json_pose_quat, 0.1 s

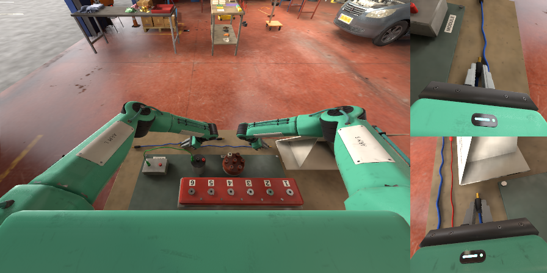R 584 -366 15, -2 -77 -64, -100 3 0, 14. L 594 129 15, 3 77 -64, 100 -4 0, 14. Base. Head 0 53. Camera 129 -1 710, 60 0 -80, 0 -100 0
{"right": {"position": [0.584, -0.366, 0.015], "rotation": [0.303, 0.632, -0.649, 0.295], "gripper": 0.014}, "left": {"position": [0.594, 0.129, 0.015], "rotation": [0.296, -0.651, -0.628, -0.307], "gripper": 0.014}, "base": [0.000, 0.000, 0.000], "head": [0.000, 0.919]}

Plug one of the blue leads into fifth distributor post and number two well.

{"right": {"position": [0.584, -0.367, 0.019], "rotation": [0.296, 0.637, -0.651, 0.289], "gripper": 0.000}, "left": {"position": [0.595, 0.129, 0.020], "rotation": [0.292, -0.655, -0.630, -0.300], "gripper": 0.000}}
